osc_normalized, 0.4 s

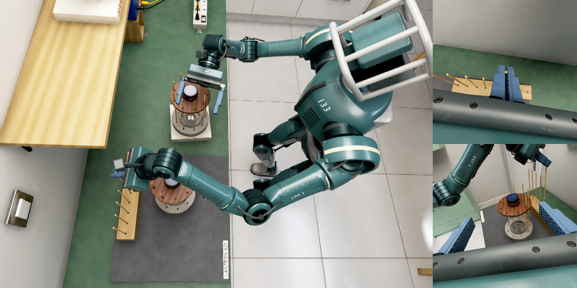R 512 72 1206, 20 94 -28, 98 -21 0, 110. L 727 297 1174, 74 -3 -67, -4 -100 0, 3. Base. Camera 499 523 1972, -6 -39 -92, -100 -4 9

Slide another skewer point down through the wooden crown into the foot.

[0.000, 0.000, 0.000, 0.000, 0.000, 0.000, -1.00, -0.230, -0.227, 0.439, 0.006, 0.015, -0.056, 1.00, 0.000, 0.000, 0.000]
